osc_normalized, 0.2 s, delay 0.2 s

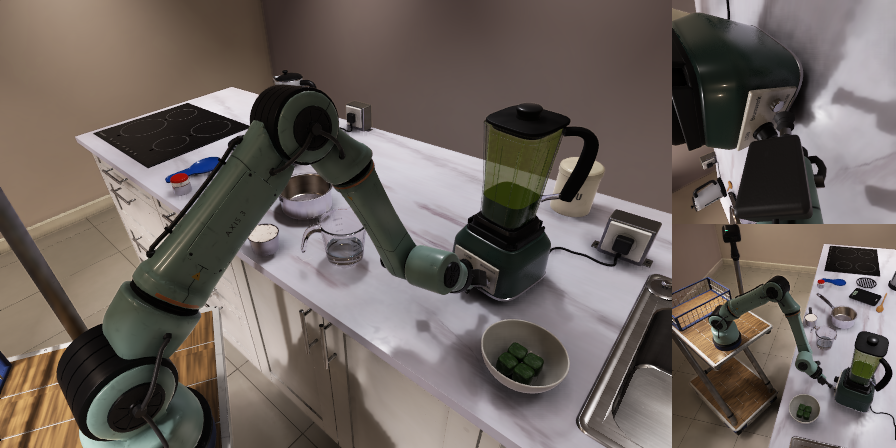R 923 89 64, 73 25 -64, -31 -71 -63, 40. Camera 472 -465 711, 20 79 -58, 96 -29 -7

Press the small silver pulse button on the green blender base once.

[-0.103, -0.037, 0.132, 0.000, 0.000, 0.000, -1.00]
